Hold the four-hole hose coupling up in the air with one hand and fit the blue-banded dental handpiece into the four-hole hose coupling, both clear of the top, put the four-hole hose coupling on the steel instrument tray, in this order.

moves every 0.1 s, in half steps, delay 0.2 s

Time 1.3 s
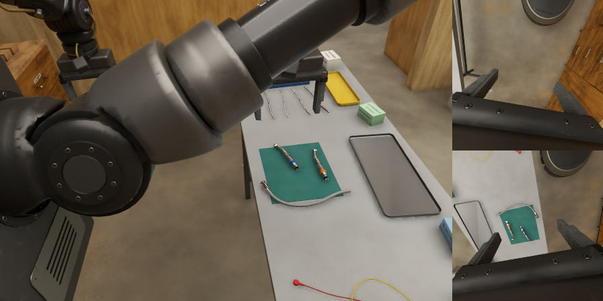C540 R522600386500600500400500492110e547512333 L415606414500600500400500491110e368511375

hold
R500502500 L500502500
R500510500e500512500 L500510500e500512500
R500522500e500524500 L500524500e500524500
R498536499e500536500 L500536500e500536500
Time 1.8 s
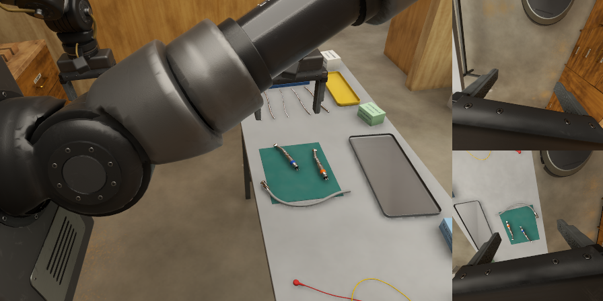C540 R522601386500600500400500492110e547513333 L415606414500600500400500491110e368512375

R499546502e500544500 L499546502e500544500
R500556500e500552503 L500556500e500552503
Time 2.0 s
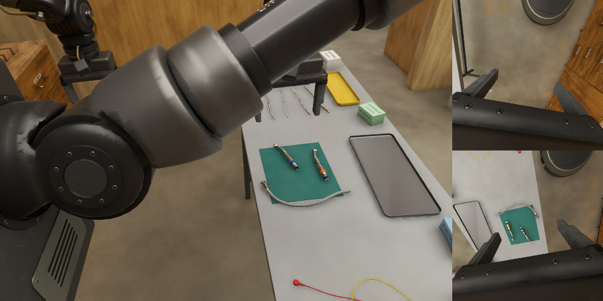C540 R522603385500600500400500492110e547516333 L415608414500600500400500491110e368515375

R500556500e500552503 L498556499e500554503
R498552499e502550501 L498552499e499550502
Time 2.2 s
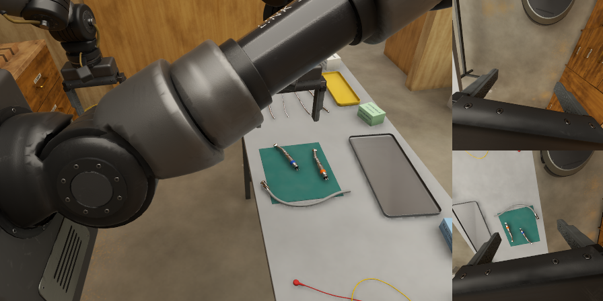C540 R522608386500600500400500492110e547521333 L415613414500600500400500491110e368520375

R498546499e500546500 L498546499e500546500
R498546499e500548500 L500546500e500546500
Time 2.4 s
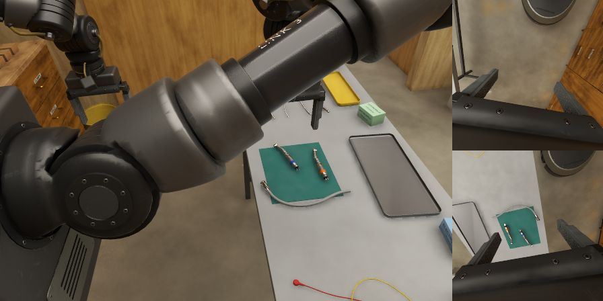C540 R522614386500600500400500492110e547526334 L415619414500600500400500491110e368525375

R500548500e500548500 L500548500e500548500
R500546500e500548500 L500546500e500546500
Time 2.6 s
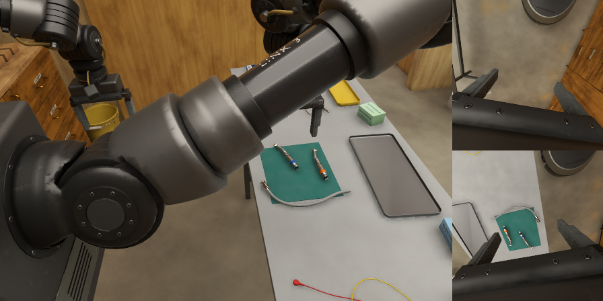C540 R522618386500600500400500492110e547530334 L415623414500600500400500491110e368529375

R500546500e500546500 L500546500e500546500
R500544500e500544500 L500544500e500544500
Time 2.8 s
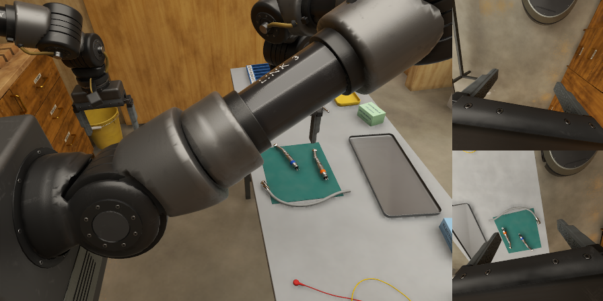C540 R522623386500600500400500492110e547535334 L415628414500600500400500491110e368534375

R498542499e500544500 L498542499e500544500
R500544500e500544500 L498544499e500544500
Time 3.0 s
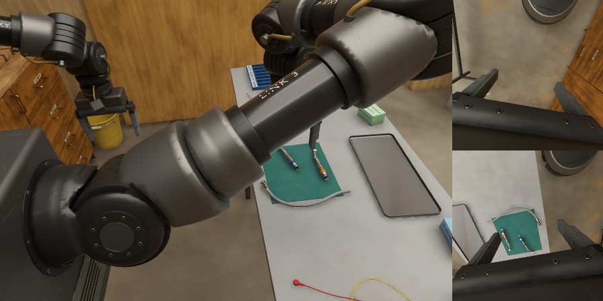C540 R522627386500600500400500492110e547539334 L415632414500600500400500491110e368538375

R500542500e498544499 L498542499e498544499
R500546500e500546500 L500546500e500546500
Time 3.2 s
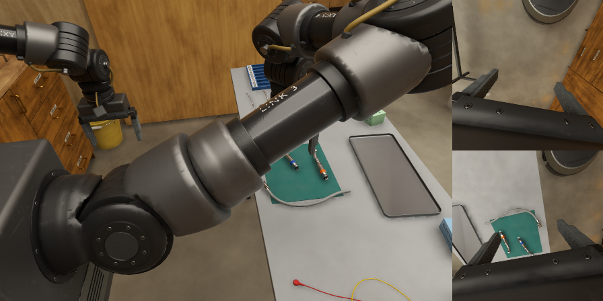C540 R522631386500600500400500492110e547543334 L415636414500600500400500491110e368542375

R498544499e500546500 L500544500e500546500
R498546499e500546500 L500546500e500546500
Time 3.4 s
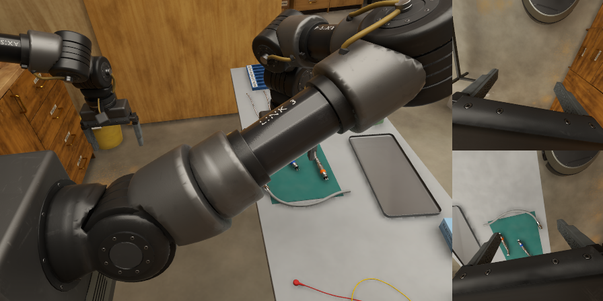C540 R522635386500600500400500492110e547547334 L415640414500600500400500491110e368546375

R500546500e500546500 L500546500e500546500
R500544500e500546500 L498544499e500544500
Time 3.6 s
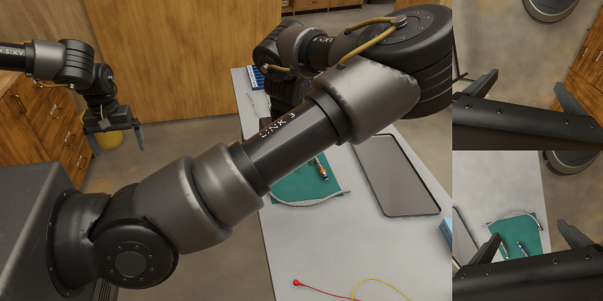C540 R522640386500600500400500492110e547552334 L415645414500600500400500491110e368551375

R500542500e500544500 L500542500e500544500
R498536499e500540497 L500536500e500540497
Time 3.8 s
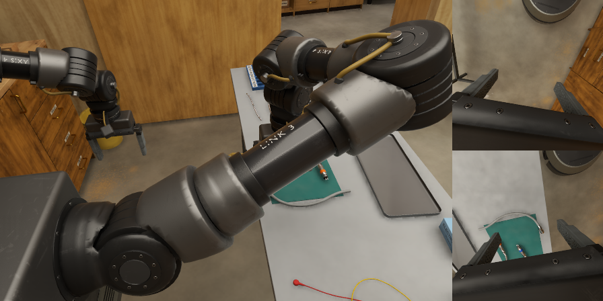C540 R522644386500600500400500492110e547556334 L415649414500600500400500491110e368555375

R498526499e498534496 L500526500e498532496
L498514499
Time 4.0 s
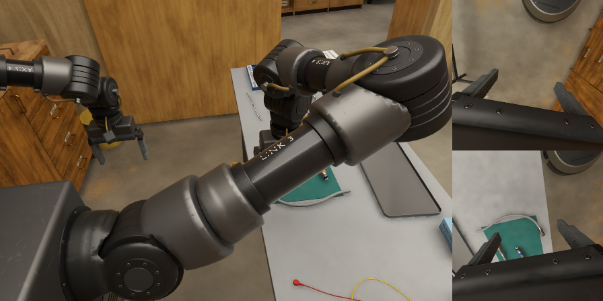C540 R522648386500600500400500492110e547560334 L415653414500600500400500491110e368559375

hold
hold
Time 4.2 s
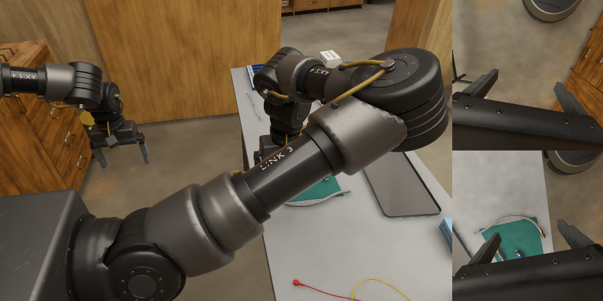C540 R522650385500600500400500492110e547563333 L415655414500600500400500491110e368561375

R500502500
hold
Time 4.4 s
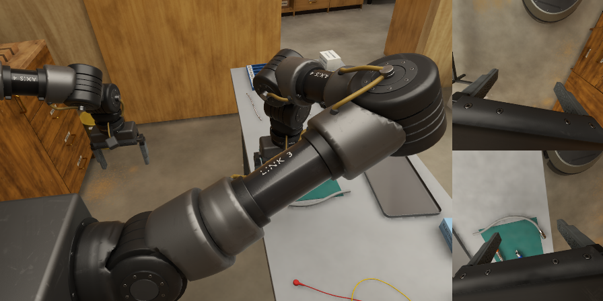C540 R522650385500600500400500492110e547562333 L415655414500600500400500491110e368561375

hold
R503502515500496500460e488486511 L509496495496498492460
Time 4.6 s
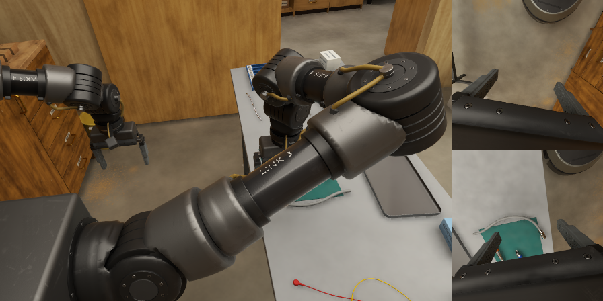C540 R522650385500600500400500492110e547562333 L415656414500600500400500491110e368561375

R508504535500492500460 L521492486490494484460
R515510568500486500460 L541486471481488469460
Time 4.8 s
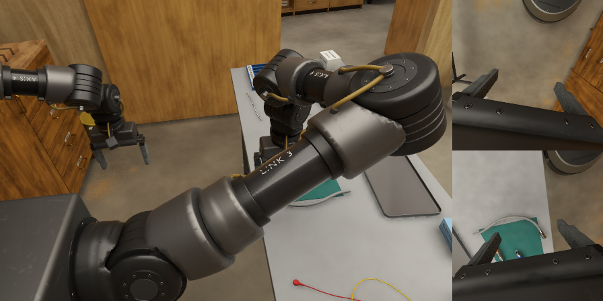C540 R522650386500600500400500492110e547562334 L415656414500600500400500491110e367561375

R521514596500482500460 L557484461474482456460
R529518618500478500460 L570478454468478447464
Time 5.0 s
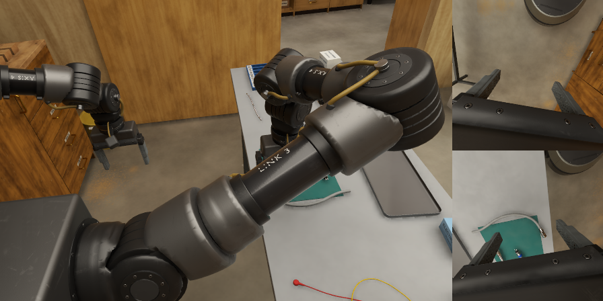C540 R523651389500600500401500488092e544560338 L417654412506600496401506489087e363562377

R532518627501476498466 L577474451466476443500
R532520630501474498500 L580468448463476440500
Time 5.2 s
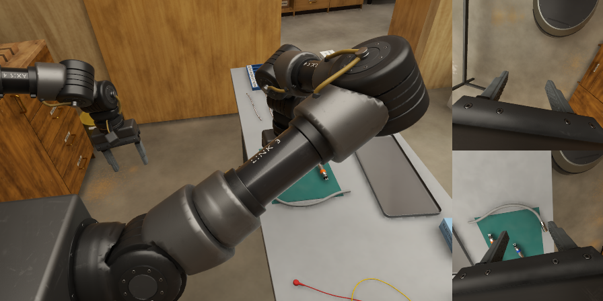C540 R525652399499600499402499482063e539559347 L423653408522597488404519482059e355566381

R531524622503474500500 L580466448463476440500
R524534601503478500500 L578464450465476439500
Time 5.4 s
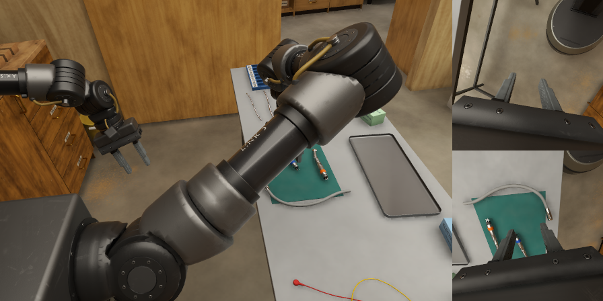C540 R528654411500600499403499474036e532559357 L431650404540590480410534471044e346572385

R518542573503484500500 L578464450465476439500
R512542540 L577462451465476439500
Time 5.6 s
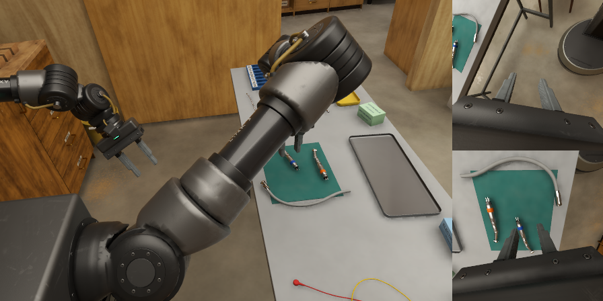C540 R531656422500600499406499466036e527562366 L438647399558578474421546460044e339581388

R505534517 L574460452465476439500
R500520503 L573460453465476439500
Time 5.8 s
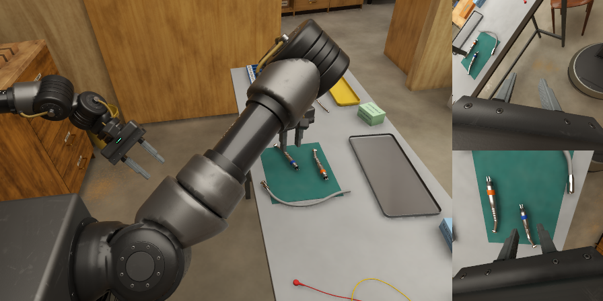C540 R533661429500600499408499462036e524566371 L445644394573562472434555449044e333593390

R501508498 L570460454465476439500
L568460457463478440500
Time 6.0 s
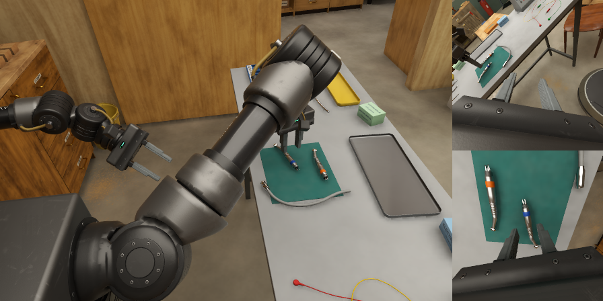C540 R533664430500600500408500461036e524567372 L452640390586543472449560438044e331606390

L560462463467480445500
L546472471475484457500
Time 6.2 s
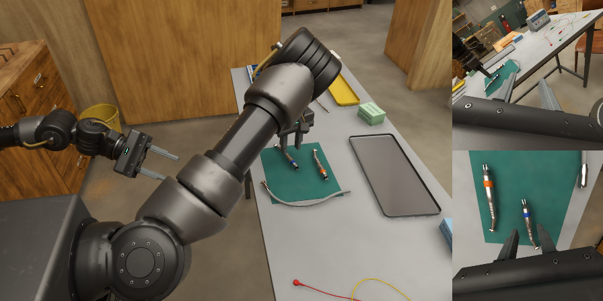C540 R533664430500600500408500462036e524567372 L459636386594523475466560428044e331620388

L532480479484488469500
L517490488491492483500
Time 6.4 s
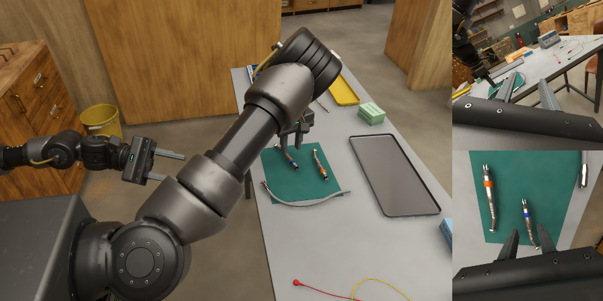C540 R533664430500600500408500462036e524567372 L464633383598504479481557420044e334632385

hold
hold
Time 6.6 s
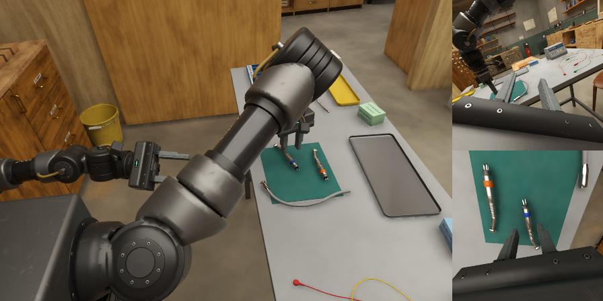C540 R533664430500600500408500462036e524567372 L467631381598495483488554417044e335637383

L498500499
hold
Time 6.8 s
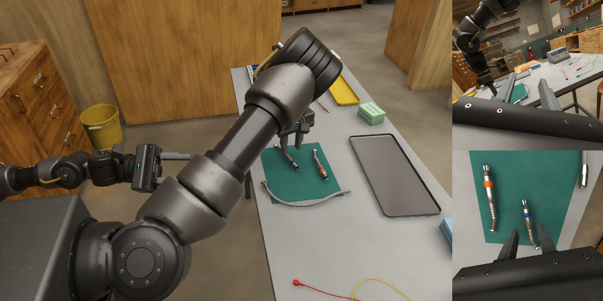C540 R533664430500600500408500462036e524567372 L467631381598493484490553416044e336637383

R498506499500502500496
R498520496500504500500
R498536496500506500500 L500500500
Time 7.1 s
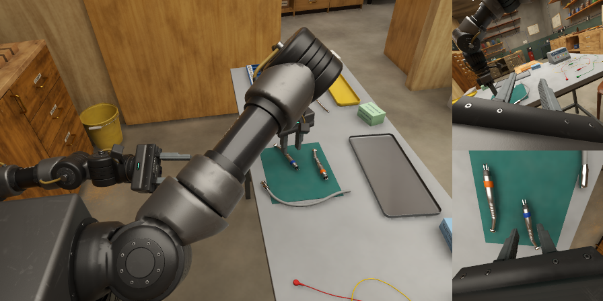C540 R533664430500600500407500462036e525568372 L467631381598493484490553416044e335638383

R498548496500506500500
R500546497
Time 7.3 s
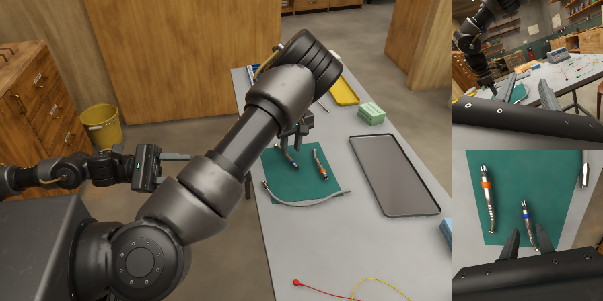C540 R533667429500600500407500464032e525569372 L467631381598493484490553416044e335638383

R500534497
R500520500500500500468
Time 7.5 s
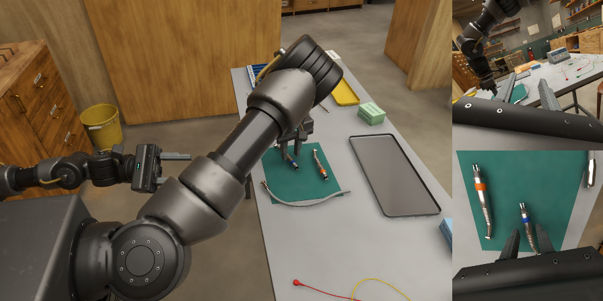C540 R533672429500600500406500465032e526572373 L467631381598493484490553416044e335638383

hold
hold
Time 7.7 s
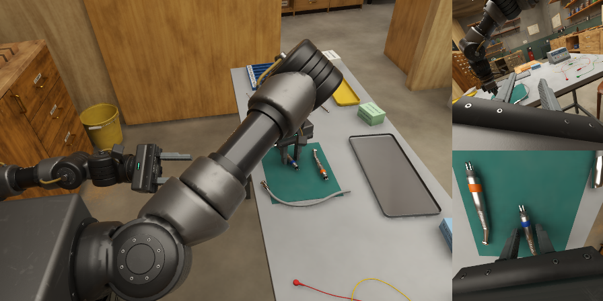C540 R533674429500600500406500465018e526573373 L467631381598493484490553416044e335638383

hold
R500496500
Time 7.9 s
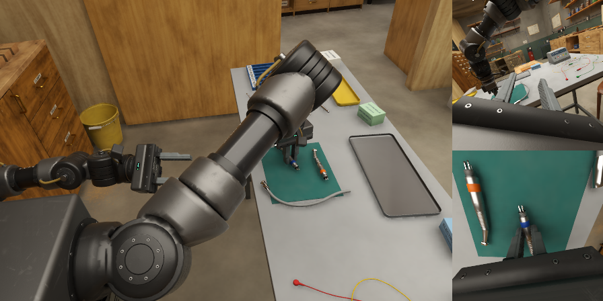C540 R533674429500600500406500465015e526574373 L467631381598493484490553416044e335637383

R500486500
R495466496502498501500
R490446490506494505500
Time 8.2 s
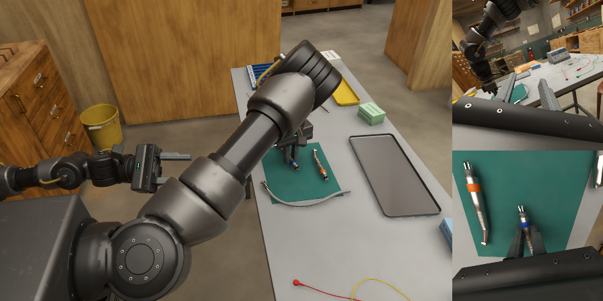C540 R533674429500600500406500465015e526573373 L467631381598493484490553416044e335638383

R479434478511482512500
R466438465518470519500
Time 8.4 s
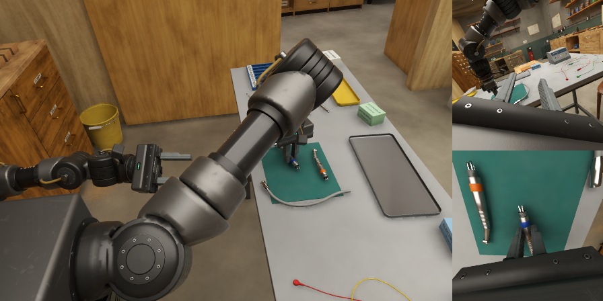C540 R533671429499600500407499464015e527570371 L467631381598493484490553416044e335638383

R452446454524460527500
R444452448529452531500
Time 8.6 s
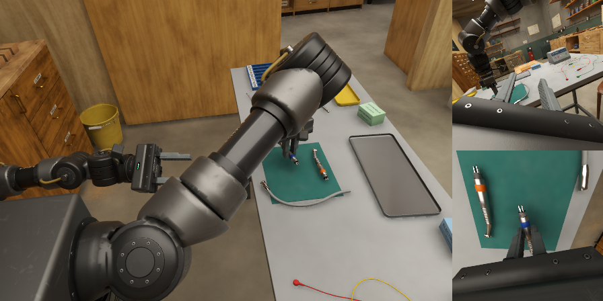C540 R530665427495600505409498458015e532566363 L467631381598493484490553416044e335638383

R441454443529448534500
R439454441529448534500
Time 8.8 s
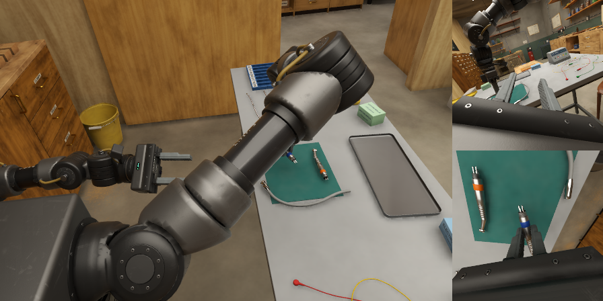C540 R526660422485598512416494446015e539566352 L467631381598493484490553416044e335638383

R438454440531448535500
R437452437531448535500
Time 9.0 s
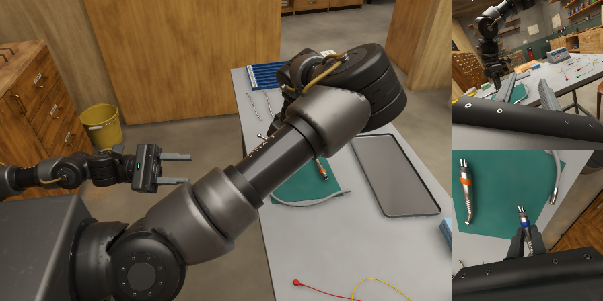C540 R520655417473594518427492432015e546568342 L467631381598493484490553416044e335638383

R439452436531448535500
R441452435529448534500
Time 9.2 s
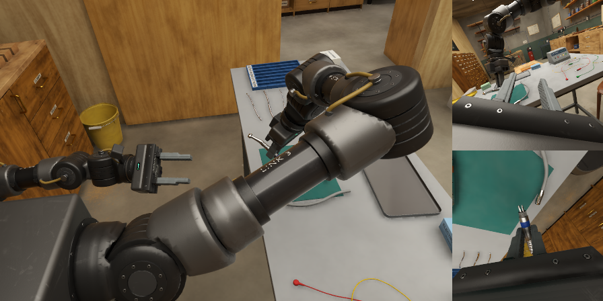C540 R514651411459589522441492420015e552574332 L467631381598493484490553416044e335638383

R439452436531446535500e531634451
R437450435531446535500e517666478
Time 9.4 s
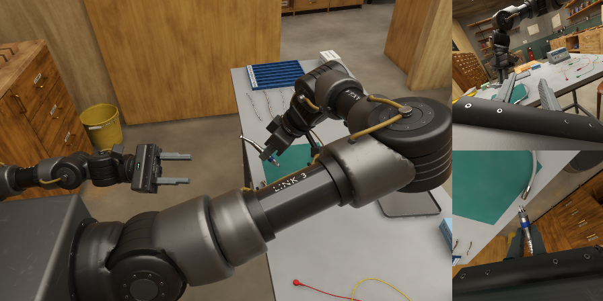C540 R509647405446581523455496411015e556583325 L467631381598493484490553416044e335637383

R437450432531446535500e507650495
R442452428529446534500e497592490
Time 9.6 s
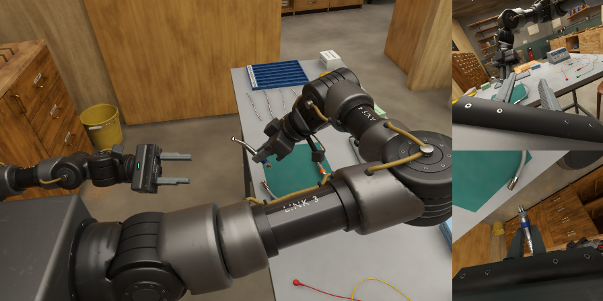C540 R503642399434572521472502404015e558599322 L467631381598493484490553416044e335637383

R443452427529446534500e500542484 L498498499500504500496
R443448424529446534500e501520483 L496492499498510499500
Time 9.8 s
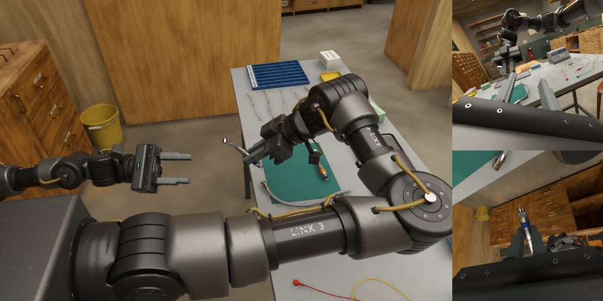C540 R497637393424563516488510401015e558610321 L467631381598493484490553416044e335637383

R446450426529448534500 L502488497500514497500
R451454430528450532500 L514486496500516497500
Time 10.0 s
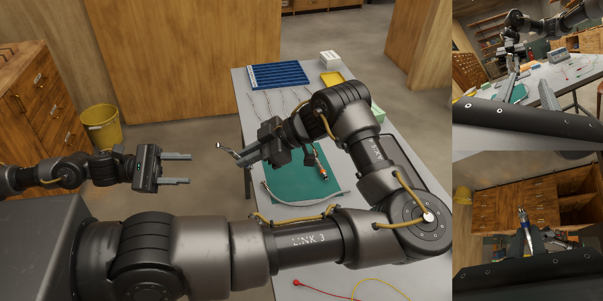C540 R492633387416553507503519402015e558612320 L467631381598493483489553416044e336637383

R461462443523458529500 L532486489501514498500
R471470459517470521500 L544490486500510500500
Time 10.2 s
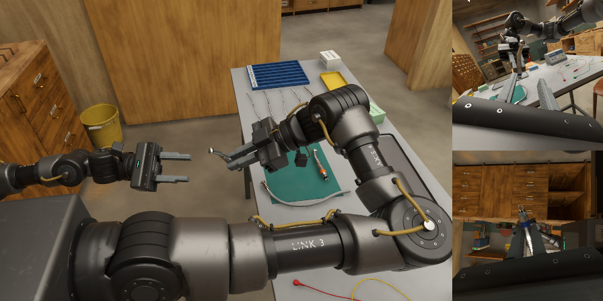C540 R487628380410544498517530406015e558614319 L467630381597492478485553417040e337636383

R483480473510482513500 L546494483
L538496487
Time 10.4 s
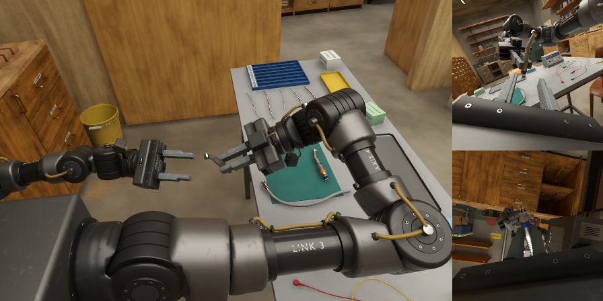C540 R483625375408536489526539412015e558615319 L471628380596492473482553417040e342634384

R498498496500496503500 L523498493
hold
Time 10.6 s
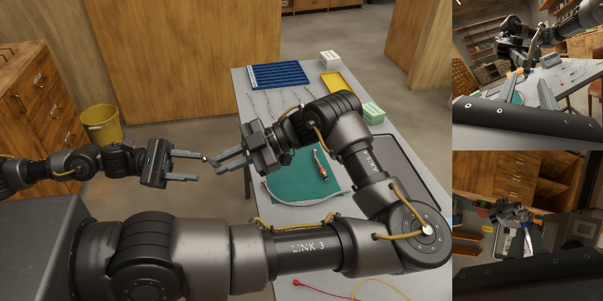C540 R482623373407533485529542414015e558615319 L475628378596492472481553418040e346634383

hold
hold
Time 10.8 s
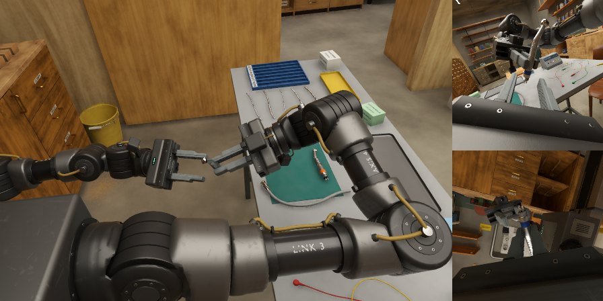C540 R482623372407533484529542414015e558615319 L477628378596492472481553418040e347634383

hold
L507498498500500500492
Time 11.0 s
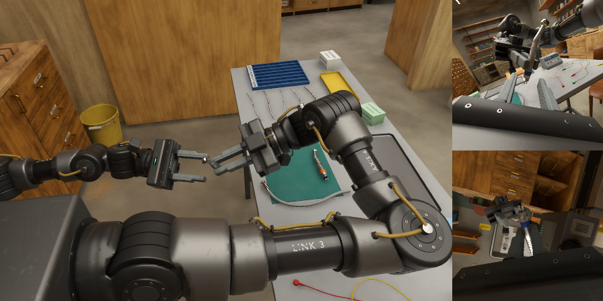C540 R481623372407533484530542414015e558615319 L477628378596492472481553418040e347634383

L515498497
L528498494
